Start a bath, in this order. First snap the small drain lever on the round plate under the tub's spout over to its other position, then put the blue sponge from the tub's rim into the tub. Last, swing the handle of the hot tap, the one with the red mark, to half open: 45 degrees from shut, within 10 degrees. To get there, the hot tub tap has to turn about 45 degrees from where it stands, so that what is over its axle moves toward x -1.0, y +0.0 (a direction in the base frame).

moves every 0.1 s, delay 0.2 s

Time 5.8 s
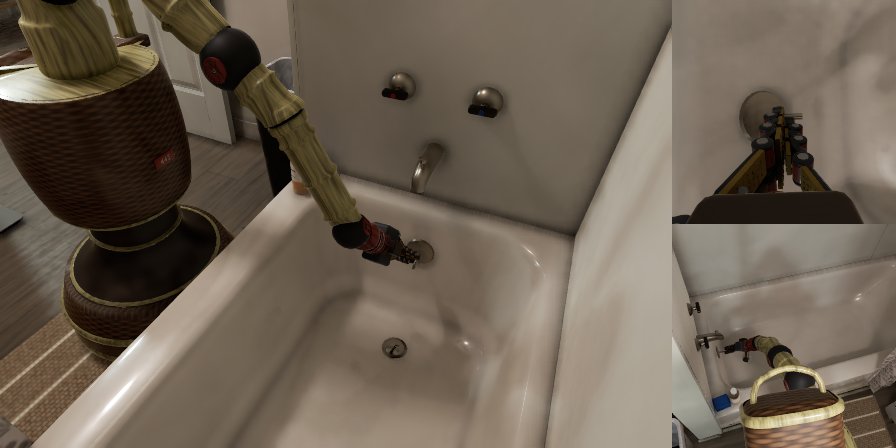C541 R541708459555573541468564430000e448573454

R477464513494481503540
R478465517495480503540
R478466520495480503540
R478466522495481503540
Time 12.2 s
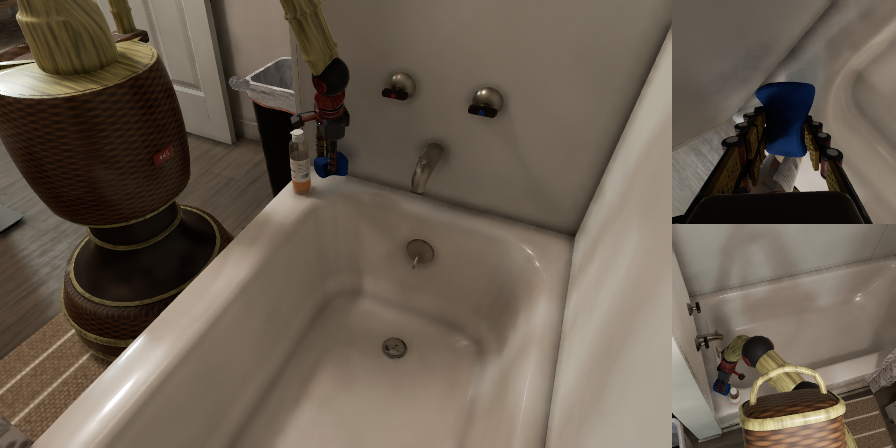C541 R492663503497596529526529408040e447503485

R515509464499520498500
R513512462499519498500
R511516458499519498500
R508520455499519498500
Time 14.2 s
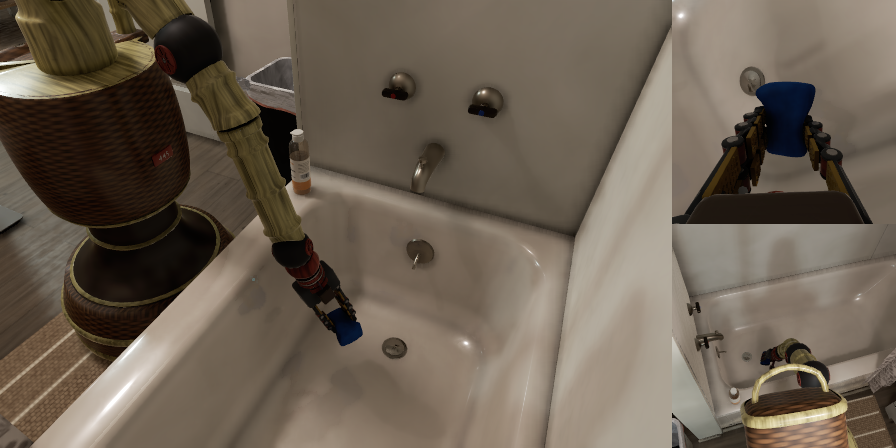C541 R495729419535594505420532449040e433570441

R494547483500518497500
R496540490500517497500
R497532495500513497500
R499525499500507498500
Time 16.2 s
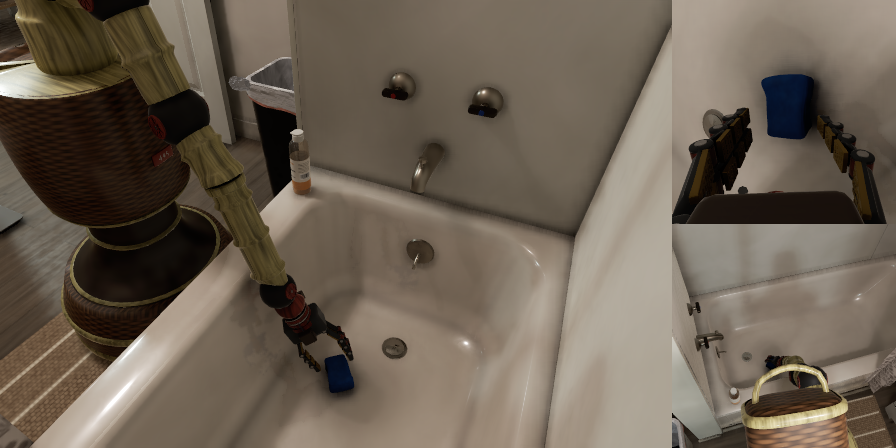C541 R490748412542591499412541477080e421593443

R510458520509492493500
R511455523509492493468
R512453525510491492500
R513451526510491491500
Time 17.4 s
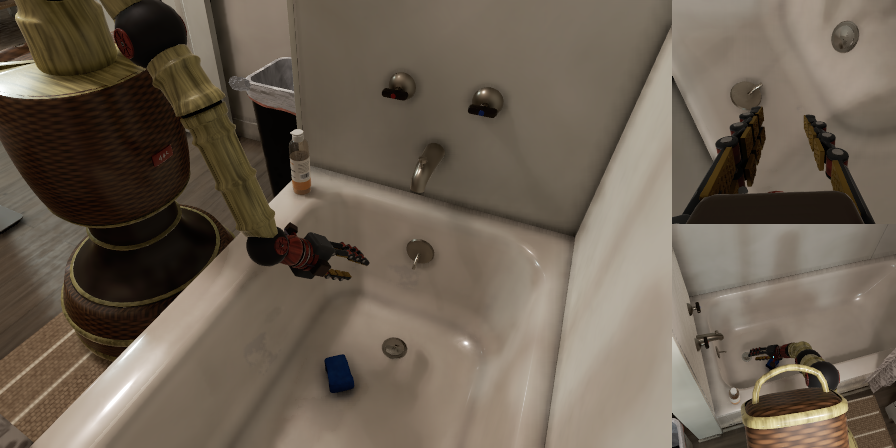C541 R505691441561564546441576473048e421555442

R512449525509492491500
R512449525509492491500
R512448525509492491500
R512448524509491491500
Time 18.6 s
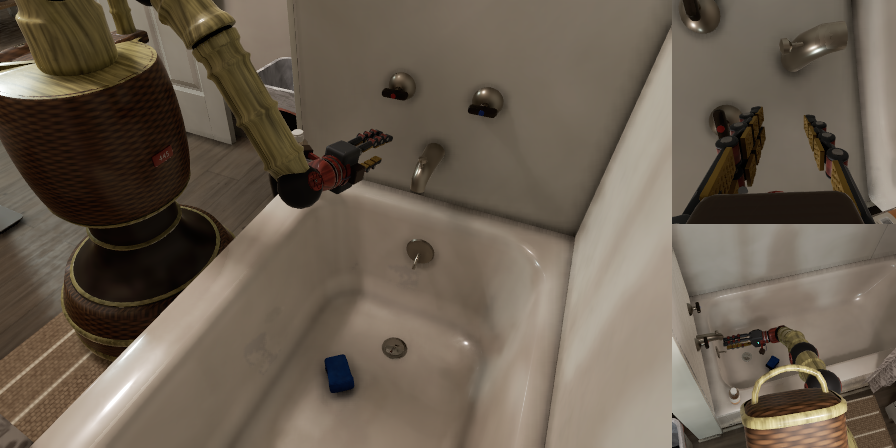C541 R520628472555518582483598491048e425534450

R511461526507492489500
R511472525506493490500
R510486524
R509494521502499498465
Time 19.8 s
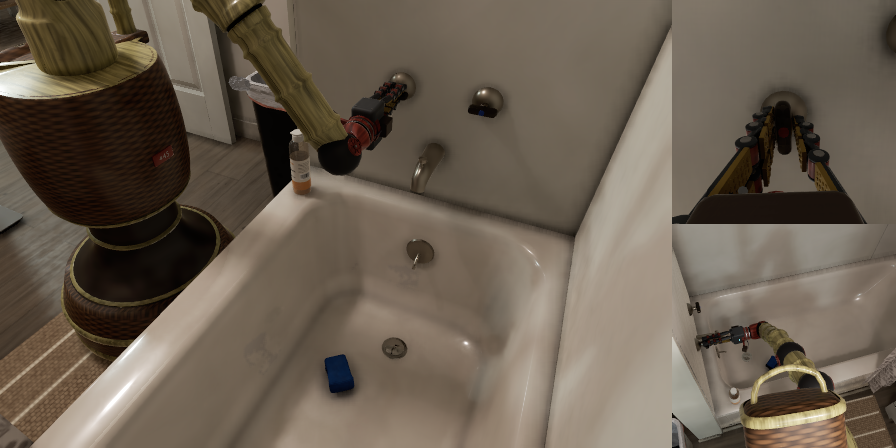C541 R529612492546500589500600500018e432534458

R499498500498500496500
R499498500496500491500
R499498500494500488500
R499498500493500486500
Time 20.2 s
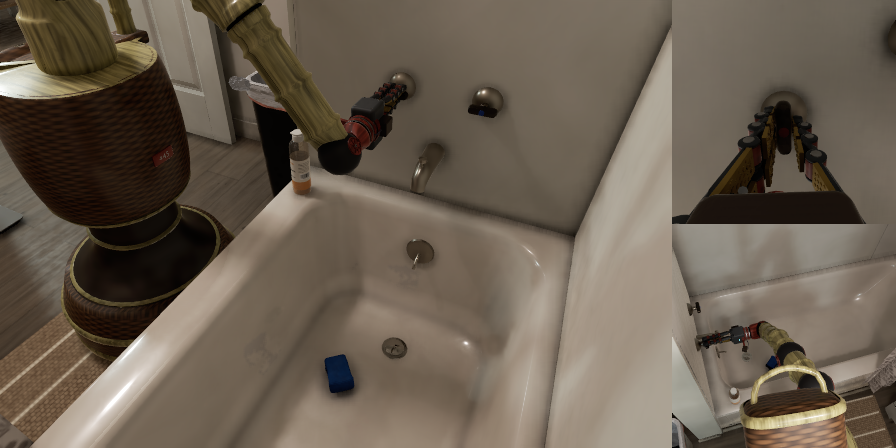C541 R529612492546500589503600498018e432534459

R499498500492500484500
R499498500492500484500
R499498500492500484500
R499498500492500484500
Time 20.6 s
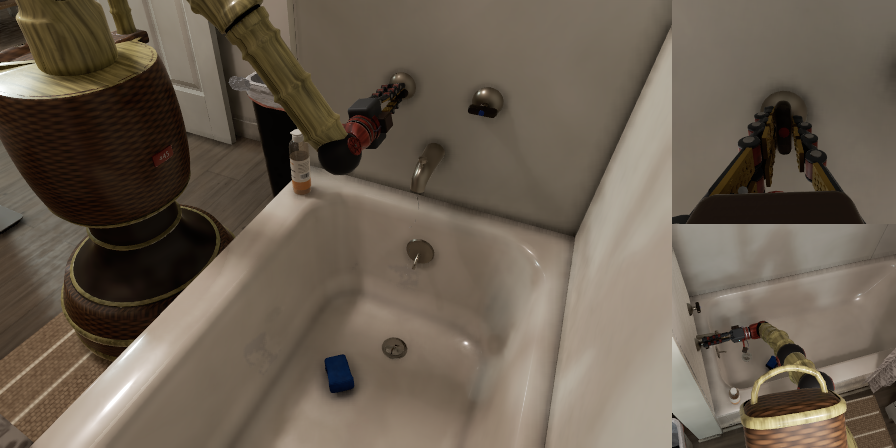C541 R529612492546500589527595486018e431535459

R499498500491500484500
R499498500491500484500
R499498500492500484500
R499498500493500485500
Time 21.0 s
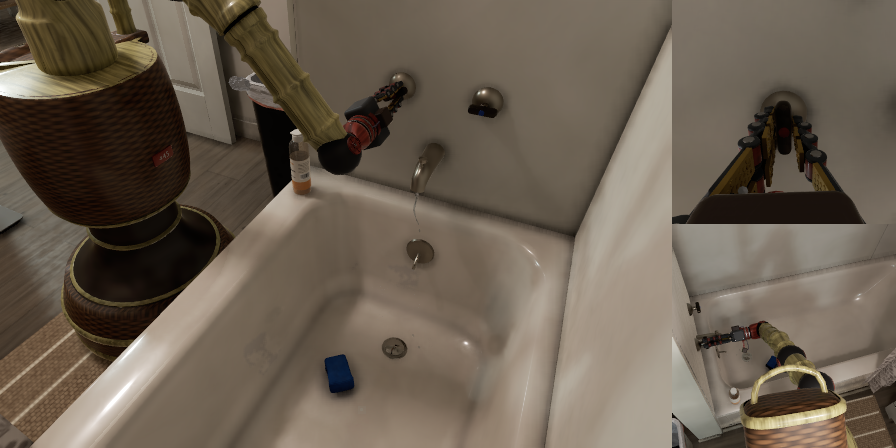C541 R529611492546501589548584475018e429536460

R499498500494500488500e503504498
R499498500496500491524
R499498500498500495500
R499498500499500498500
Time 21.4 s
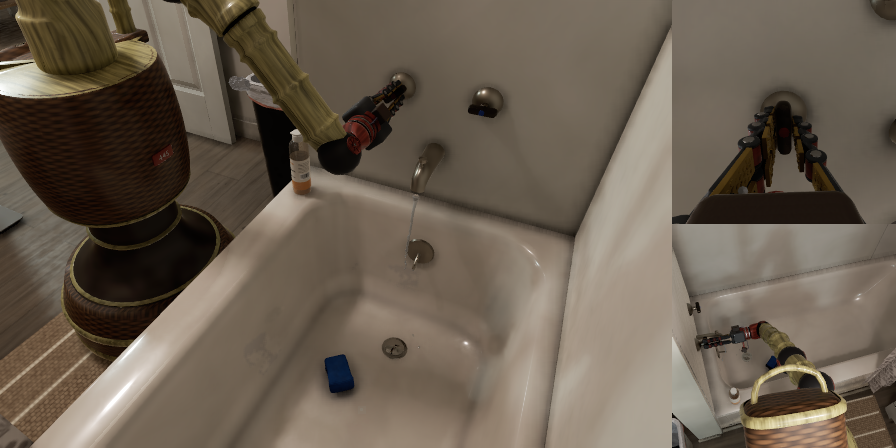C541 R529611492546500589561572468018e429537460

hold
hold
hold
hold
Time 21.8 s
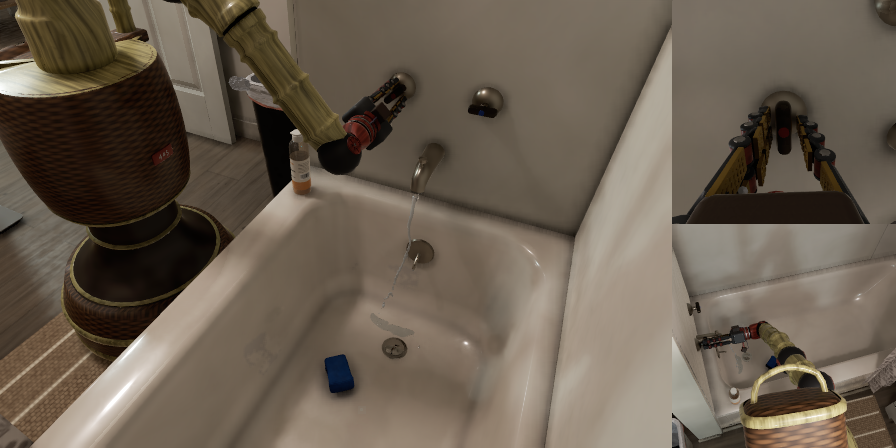C541 R529612492546500589563570467039e429537460

hold
hold
R493498489500500499540
R487498476500500499540
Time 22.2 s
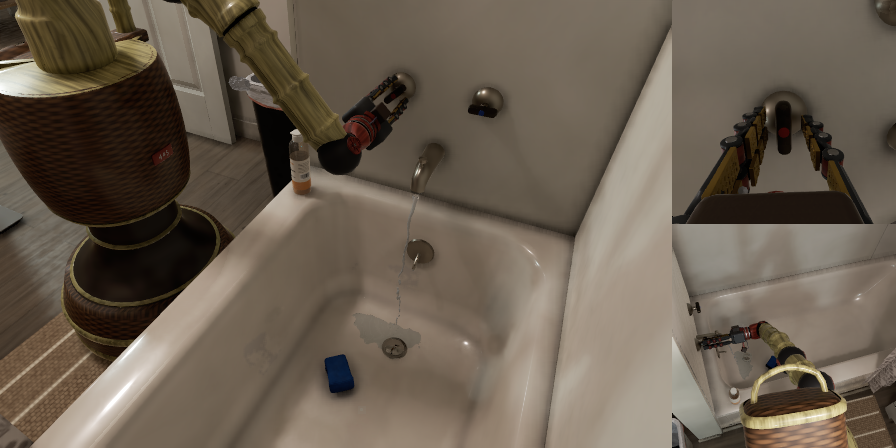C541 R529612492546500589563570467042e429537460

R481498464500500500540
R478498459500499500540e489507479
R476498457500499500540
R477498459
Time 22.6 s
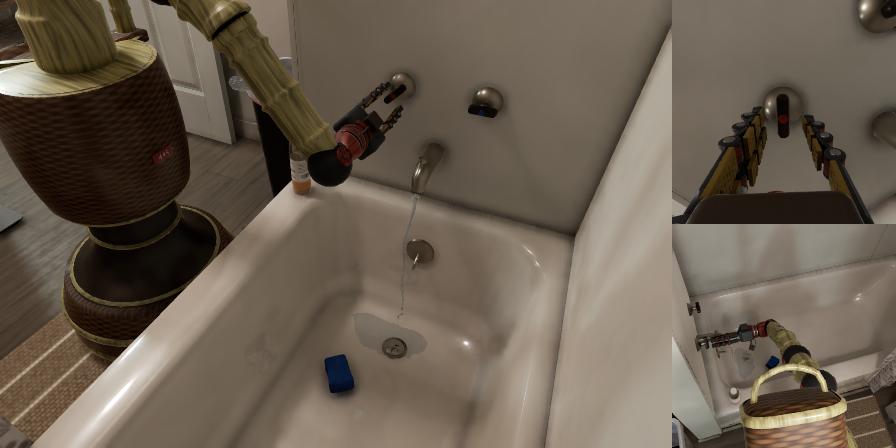C541 R523611479546500589564570467051e426537453

R482496467
R486499477
R493499488
hold
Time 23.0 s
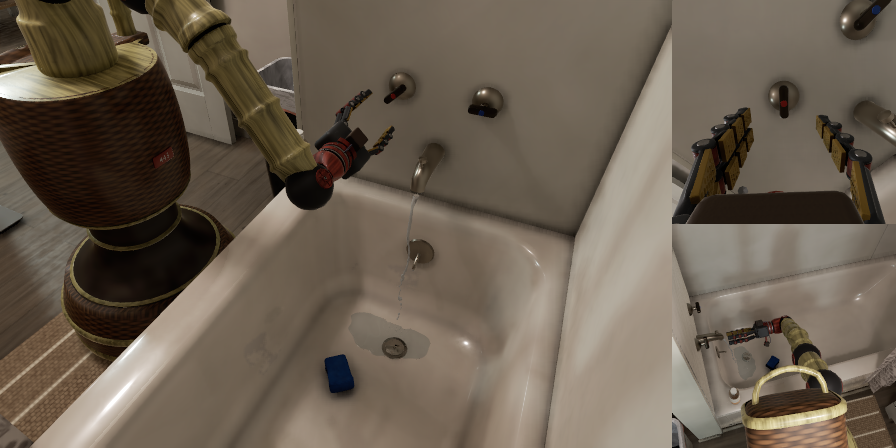C541 R515612465546500589564570467084e422538446

R499498500
hold
hold
hold
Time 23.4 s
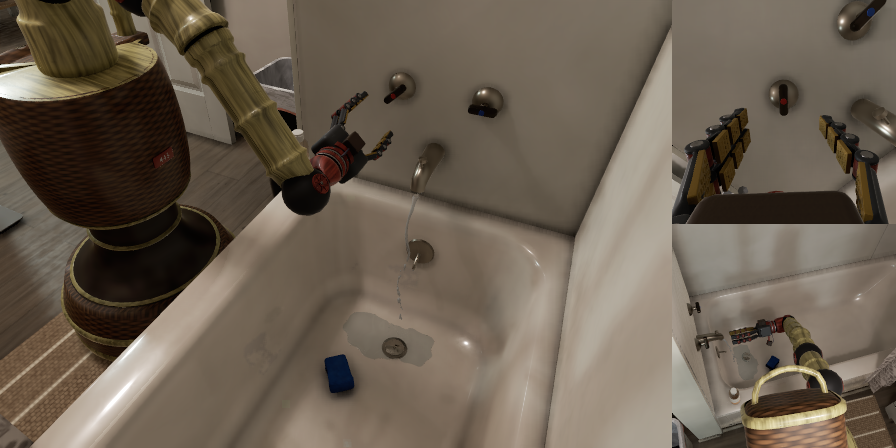C541 R515611463545500589564570468084e422538445

hold
hold
hold
hold
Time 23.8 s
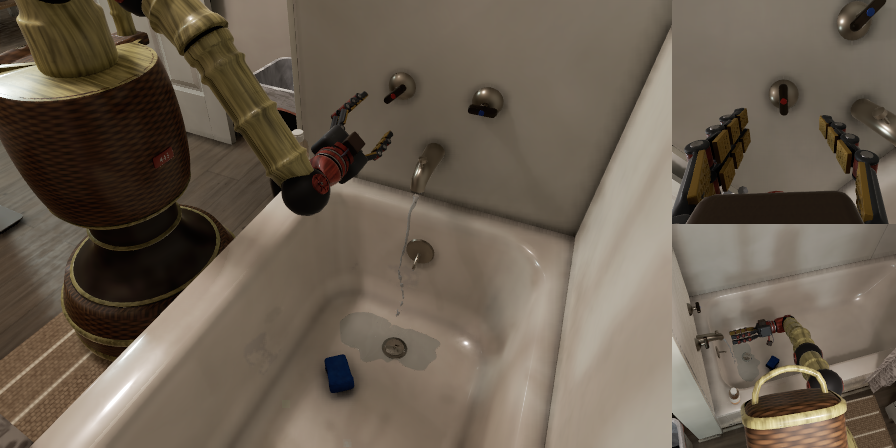C541 R515611463545500589564570468084e422538445

hold
hold
hold
hold
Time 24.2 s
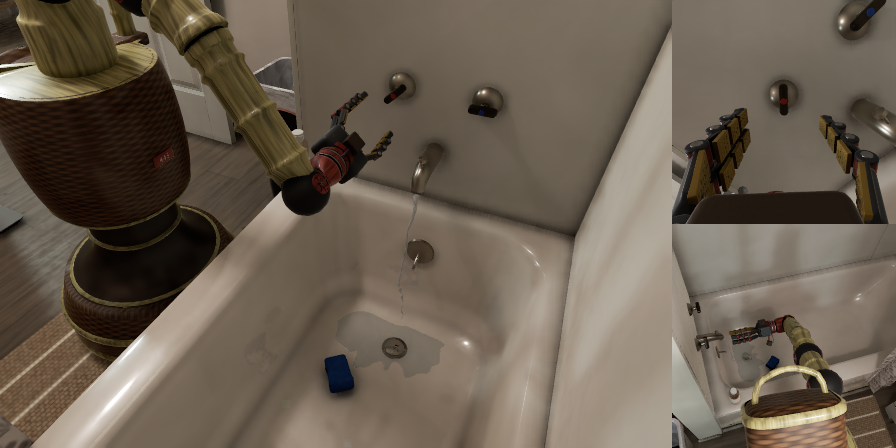C541 R515611463545500589564570468084e422538445

hold
hold
hold
hold
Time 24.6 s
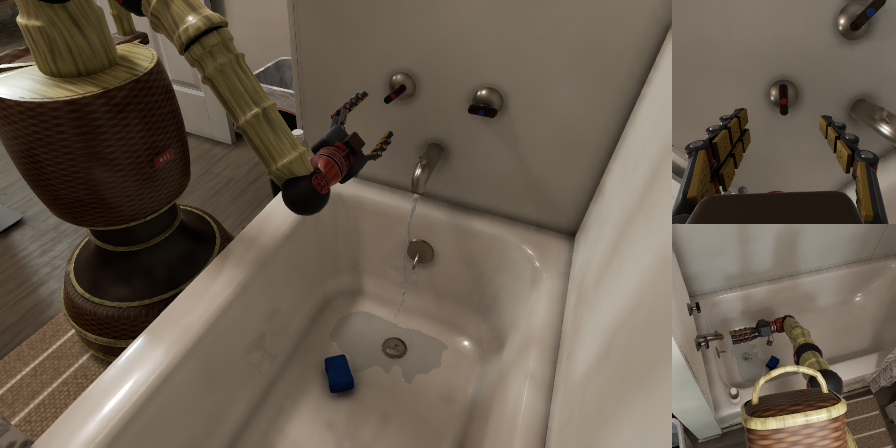C541 R515611463545500589564570468084e422538445

hold
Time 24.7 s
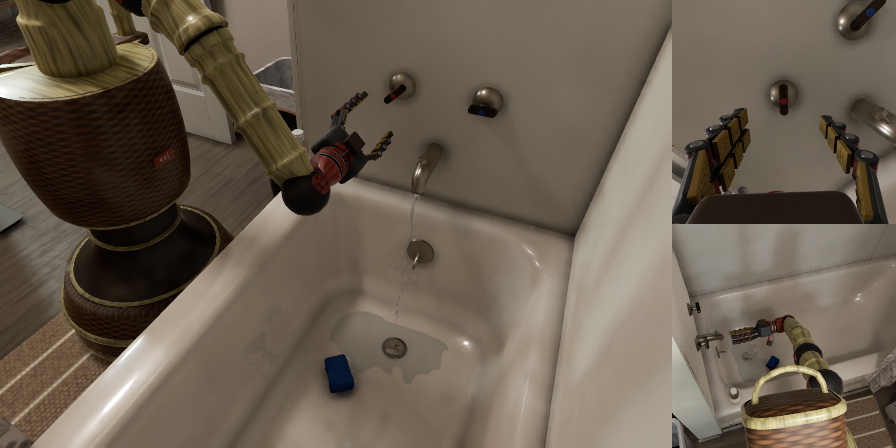C541 R515611463545500589564570468084e422538445

hold
hold
hold
hold
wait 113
done
